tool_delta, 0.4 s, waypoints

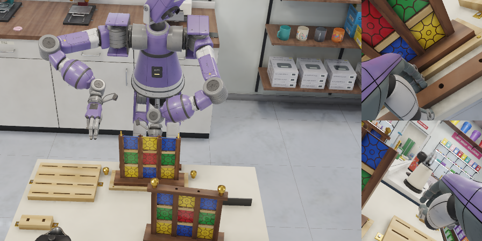R -309 1181 1527, 0 87 -50, -1 -50 -87, 13, tips 20 63 113, 21 91 126, 4 90 125, -10 38 59. L -75 1350 1542, 0 100 -1, 0 1 100, 39, tips 15 -19 124, 24 -74 126, 6 -74 125, -10 -40 66. Base. Camera 1367, 3 58 81, 100 -5 0

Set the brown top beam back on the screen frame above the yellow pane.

R499500500500500500501t500500500i500501500r500500500 L499500501500500500487t500491500i500509500m500508500r500500500 B501500500
